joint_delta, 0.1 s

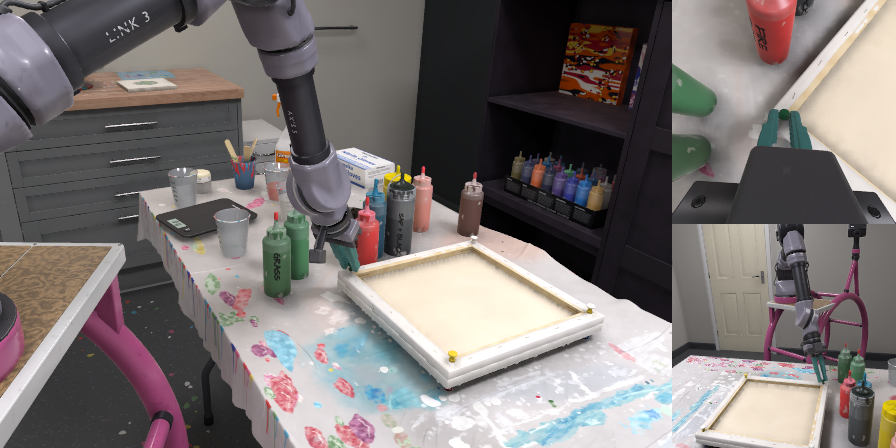R joints -42 59 7 100 -13 -12 3, 674 440 76, 27 47 -84, 87 -49 1, 13. Camera 595 -552 597, 5 91 -40, 100 -4 3

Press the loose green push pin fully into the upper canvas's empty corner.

R499506499496499504499487
